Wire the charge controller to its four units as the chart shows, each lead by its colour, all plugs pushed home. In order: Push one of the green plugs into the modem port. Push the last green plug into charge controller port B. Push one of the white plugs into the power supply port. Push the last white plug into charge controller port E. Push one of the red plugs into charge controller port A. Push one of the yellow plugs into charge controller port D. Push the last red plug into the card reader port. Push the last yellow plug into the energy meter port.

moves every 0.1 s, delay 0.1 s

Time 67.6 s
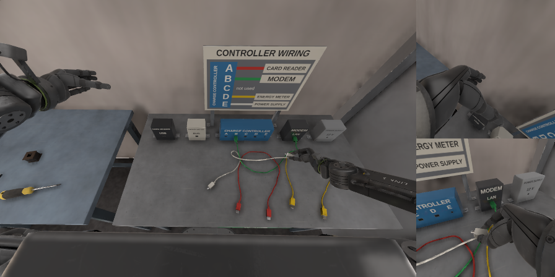C555 R596647328445575537564510576005t512527604i513550606m505538553r491536547l482535542e626562243 L427558336565545561572489431080t513510603i518411604m503411605r489410602l476412586e371569241

R546500507500525500500
R546500507500526499500
R546500508500526499500e499501507
R545500508500526499500
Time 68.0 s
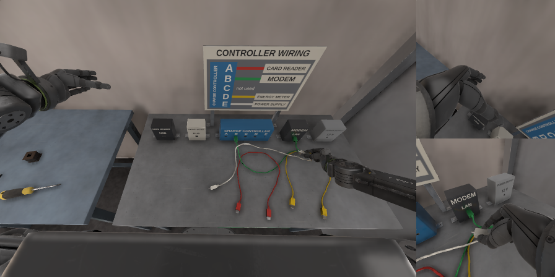C555 R611647331457574551583510555005t512527604i513550606m505538553r491536547l482535542e626562244 L427558336565545561572489431080t513510603i518411604m503411605r489410602l476412586e371569241

R545500508500525500500
R545500508500525500500t505525489
R545501508500525500500
R545500508500525499500
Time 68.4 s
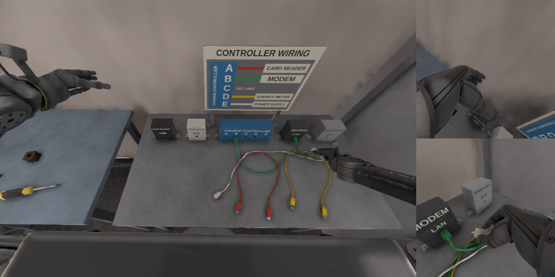C555 R627647335473574561595511529005t513527604i513550606m505538553r491536547l482535542e625564246 L427558336565545561572489431080t513510603i518411604m503411605r489410602l476412586e371569241

R544501510500525499500
R544502512500525499500
R541505516500525500500
R538508519500525500500t500525489
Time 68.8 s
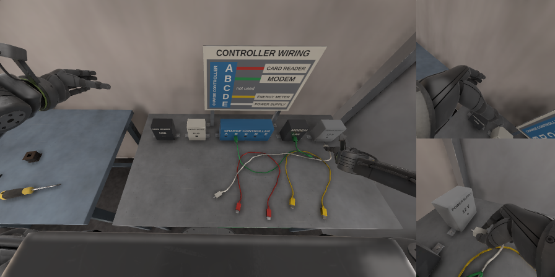C555 R642648338491574566599510502004t516527604i513550606m505538553r491536547l482535542e623568252 L427558336565545561572489431080t513510603i518411604m503411605r489410602l476412586e371569241

R528511523500523500500
R517512524500519499500e480522537
R507511521t499524490e482518531
R502509516500506499500e485515522
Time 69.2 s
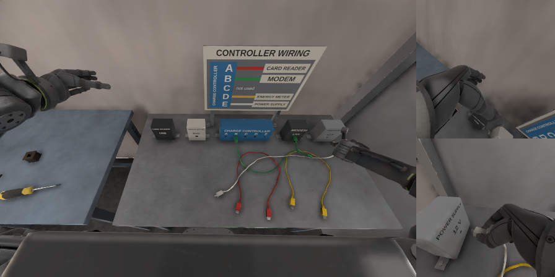C555 R652652345506575566597511478004t516527604i513550606m505538553r491536547l482535542e618575262 L427558336565545561572489431080t513510603i518411604m503411605r489410602l476412586e371569241

R500505510
hold
Rt498524490
hold
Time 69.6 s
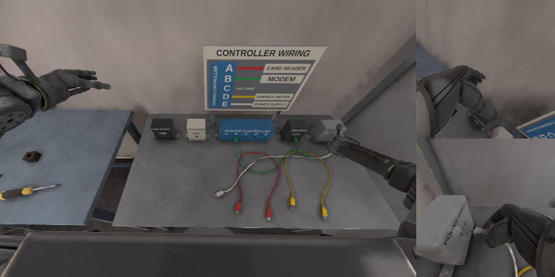C555 R652654349509575566596510475005t516527604i513550606m505538553r491536547l482535542e616577265 L427558336565545561572489431080t513510603i518411604m503411605r489410602l476412586e371569241

hold
hold
hold
hold
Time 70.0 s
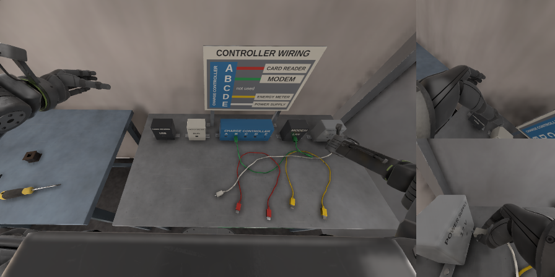C555 R652654349509575566596510475005t514527604i513550606m505538553r491536547l482535542e616577265 L427558336565545561572489431080t513510603i518411604m503411605r489410602l476412586e371569241

hold
R499499499
hold
hold
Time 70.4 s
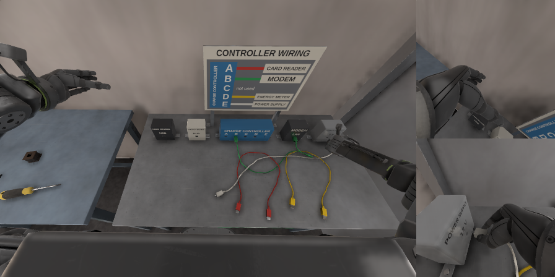C555 R652654349509575566596510475005t513527604i513550606m505538553r491536547l482535542e616577265 L427558336565545561572489431080t513510603i518411604m503411605r489410602l476412586e371569241

hold
hold
R500500499500497499500
R500500500500493498500
R500500500500489497500e502504493
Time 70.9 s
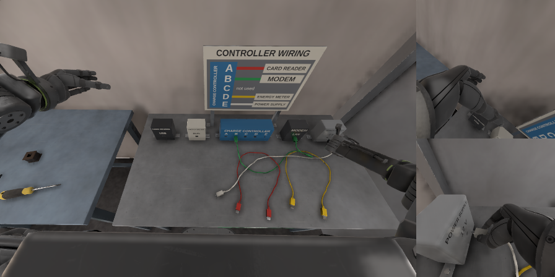C555 R652654349508575566597510477005t513527604i513550606m505538553r491536547l482535542e616577265 L427558336565545561572489431080t513510603i518411604m503411605r489410602l476412586e371569241

R500500501500487496500
R500499501501489496500
R500499502501492497500e500506495
hold
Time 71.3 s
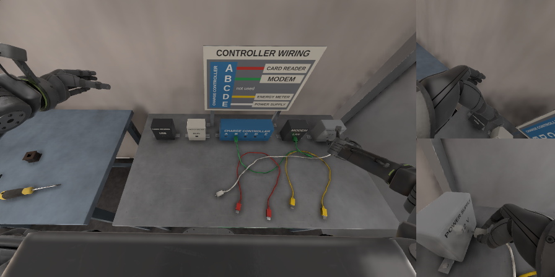C555 R652654350503574567599506489005t513527604i513550606m505538553r491536547l482535542e616578262 L427558336565545561572489431080t513510603i518411604m503411605r489410602l476412586e371569241

hold
hold
hold
hold
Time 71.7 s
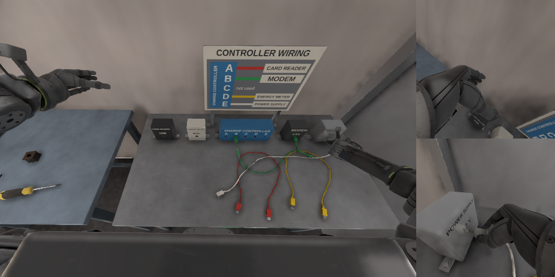C555 R652654350502574567600505492005t513527604i513550606m505538553r491536547l482535542e616579262 L427558336565545561572489431080t513510603i518411604m503411605r489410602l476412586e371569241

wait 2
R500499500499502502500
R501499501499503503500
R501499502
R500499502
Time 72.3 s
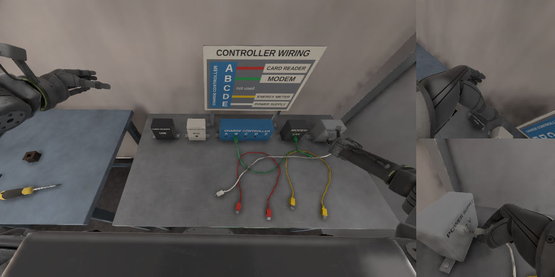C555 R652654351502575567599507489005t513527604i513550606m505538553r491536547l482535542e616579263 L427558336565545561572489431080t513510603i518411604m503411605r489410602l476412586e371569241

R500499502
R500499502
R499499502
hold
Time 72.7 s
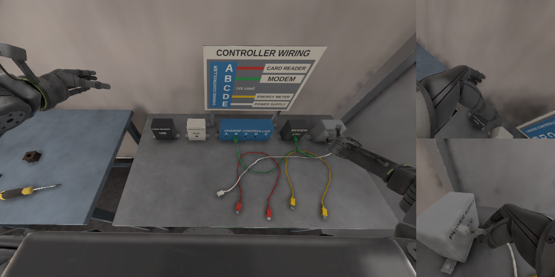C555 R652654352502575566599507489005t512527604i513550606m505538553r491536547l482535542e616579264 L427558336565545561572489431080t513510603i518411604m503411605r489410602l476412586e371569241

R498499502500501501500
R498499502500502502500
R498499503500502502500
R498500504500503503500
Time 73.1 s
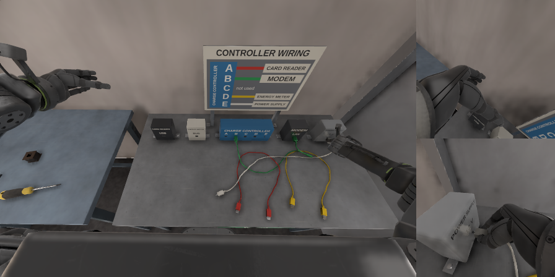C555 R652654352502575566599509487005t512527604i513550606m505538553r491536547l482535542e615579264 L427558336565545561572489431080t513510603i518411604m503411605r489410602l476412586e371569242

hold
R498500503
hold
hold
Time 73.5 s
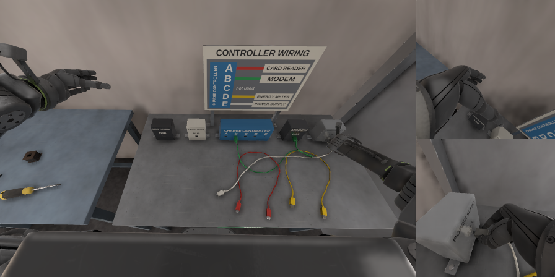C555 R652654353502575566598511485004t511527604i513550606m505538553r491536547l482535542e615580265 L427558337565545561572489431080t513510603i518411604m503411605r489410602l476412586e371569242

hold
R498499503t506531485i507468482
Rt506532483i507467480
R498499504t506533483
R498499505i507466480
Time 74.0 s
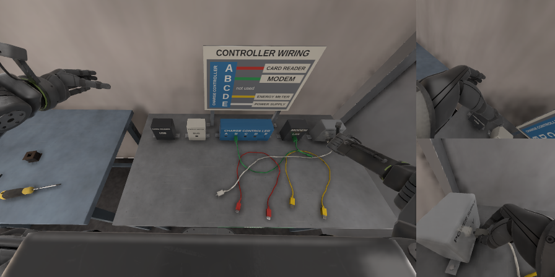C555 R652654353502575566598511485004t511528604i513550606m505538553r491536547l482535542e615580266 L427558337565545561572489431080t513510603i518411604m503411605r489410602l476412586e371569242

R497500506
R497502506
R497502507
hold
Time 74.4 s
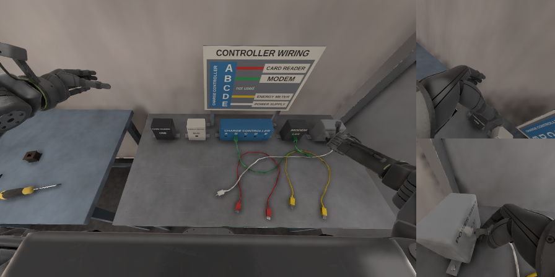C555 R652654354502575566598511485004t510528604i513551606m505538553r491536547l482535542e614580267 L427558337565545561572489431080t513510603i518411604m503411605r489410602l476412586e371569242

R496500507
Rt509531484
hold
hold
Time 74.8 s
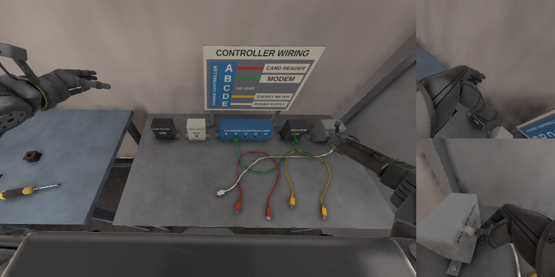C555 R652654355502575566598511485003t510528603i513551606m505538553r491536547l482535542e614580267 L427558337565545561572489431080t513510603i518411604m503411605r489410602l476412586e371569242

hold
R497500504
hold
hold
R497500503t508525489i506472486
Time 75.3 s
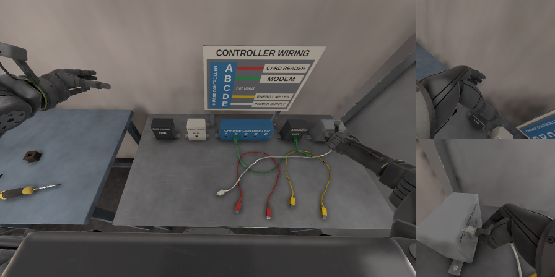C555 R651654355502575566598511485004t511528604i513551606m505538553r491536547l482535542e613580267 L427558337565545561572489431080t513510603i518411604m503411605r489410602l476412586e371569242

R498500502t507520492i504477489
R498500501t507516494i504480492
R499499499t506514496i503483494
R499499498t506511497i503485495
R499499498t505510497i502486495
Rt505510497i502487496
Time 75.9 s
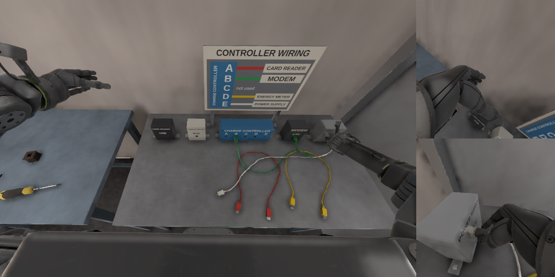C555 R652654354502575566598511485005t513527604i514552606m505538553r491536547l482535542e614580266 L427558337565545561572489431080t513510603i518411604m503411605r489410602l476412586e371569241

Rt504509498i501488496
hold
Rt504508498i501489497
hold
Rr500500501
R499498499t502504499i501494498r500500501
R499496498t499500500i500500499r500500499
R499489496t500499500i500501500r500500499
R499480492t500498500i500501500
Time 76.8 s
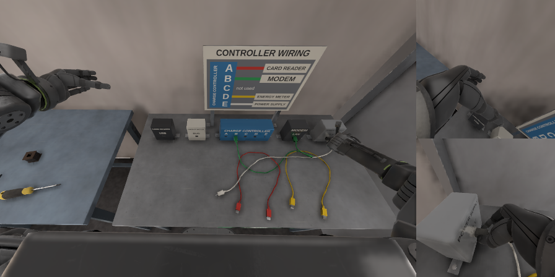C555 R651653354501575566598511486007t512526605i513553606m505538553r491536547l482535542e615579265 L427558336565545561572489431080t513510603i518411604m503411605r489410602l476412586e371569241

R495473485500498500500t501497500i500501500
R487470477500492500500t500496500i499504500m500500501r500500501l500500501
R475474472501486500500t500491500i500508499m500499504l501498502
R464482472501481500500t500494500m500499503r500500504l500499503
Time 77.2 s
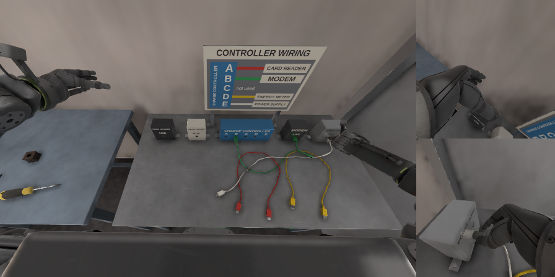C555 R649645349499575566599511490011t512523605i512556606m505538553r491536547l481535543e621572256 L427558336566545561572489431080t513510603i518411604m503411605r489410602l476412586e371569241

R456491474501478500500m500499506r500497504l501499505
R452498476501476500500m500500505r500498506l500499505
R450502478501475500500m500500505r500500503
R450503478501475500500m500500503r500500503
